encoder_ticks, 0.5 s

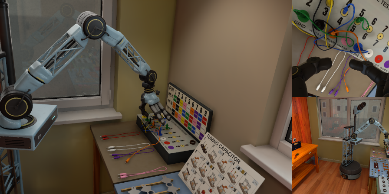R joints -24 40 8 95 -12 39 82, 716 363 937, 14 3 -99, 73 -67 8, 36, tips 0 -30 158, 30 124 157, 0 29 160, -30 125 157. Torso joints 502. Base. Camera 609 -1118 1631, 4 93 -35, 100 -2 8
1773,2499,2140,3126,1906,2487,2975,36,0,-30,158,30,124,157,0,29,160,-30,125,157,502,0,0,2048

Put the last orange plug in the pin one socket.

1779,2490,2143,3136,1908,2492,2966,34,0,-30,158,30,125,156,0,28,160,-30,125,157,502,0,0,2048
